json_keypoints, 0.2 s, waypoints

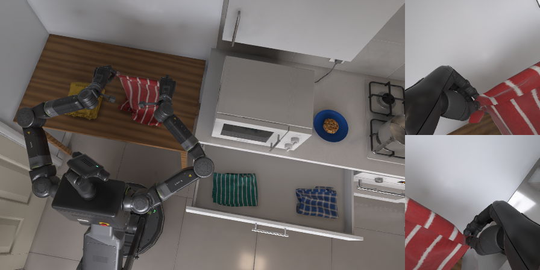R 639 -226 1138, 60 12 -79, 80 0 61, 0, tips 12 39 124, 24 49 125, 5 55 126, -10 43 56, -22 42 51. L 644 35 1139, 60 -14 -79, -79 2 -61, 0, tips 14 -38 124, 21 -53 126, 3 -52 126, -13 -47 122, -28 -49 109. Base. Camera -76 -457 2441, 34 0 -94, 14 -99 5
{"right": {"points": [566.5, -240.7, 1232.3, 630.6, -225.8, 1131.5, 646.5, -225.9, 1143.6], "thumb": [11.9, 38.6, 124.2], "index": [23.6, 49.1, 125.2], "middle": [5.4, 55.1, 125.8], "ring": [-10.0, 43.1, 55.9], "little": [-21.8, 41.5, 51.1]}, "left": {"points": [572.1, 51.9, 1233.2, 635.9, 34.8, 1132.6, 651.8, 34.3, 1144.7], "thumb": [14.2, -38.0, 124.3], "index": [20.8, -52.6, 126.1], "middle": [2.8, -51.7, 125.7], "ring": [-12.7, -47.0, 121.9], "little": [-27.9, -49.2, 109.2]}, "base": [0.0, 0.0, 0.000]}

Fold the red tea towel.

{"right": {"points": [593.0, -241.7, 1213.3, 656.5, -226.7, 1112.1, 672.5, -226.9, 1124.1], "thumb": [19.9, 76.2, 103.8], "index": [18.3, 31.5, 116.3], "middle": [5.0, 36.3, 114.6], "ring": [-10.2, 43.3, 55.7], "little": [-21.4, 41.3, 51.5]}, "left": {"points": [598.9, 51.8, 1214.0, 662.1, 34.1, 1113.0, 678.0, 33.8, 1125.0], "thumb": [20.1, -75.7, 103.8], "index": [19.4, -30.4, 115.2], "middle": [5.0, -40.9, 119.0], "ring": [-12.7, -47.4, 121.8]}, "base": [0.1, 0.0, 0.000]}
